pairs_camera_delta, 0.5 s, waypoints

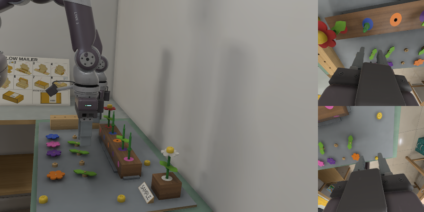R -208 90 819, -10 96 24, 35 26 -90, 40. L -251 49 1192, -10 96 24, 4 25 -97, 39. Base. Camera 491, 10 -96 -25

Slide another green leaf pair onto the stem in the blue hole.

R: position x=+0 y=+0 z=+0 | L: position x=-77 y=+62 z=-12 rotation rx=-1.0 ry=+10.9 rz=+2.8 | base forward=+0 left=+0 turn_left=+0.0
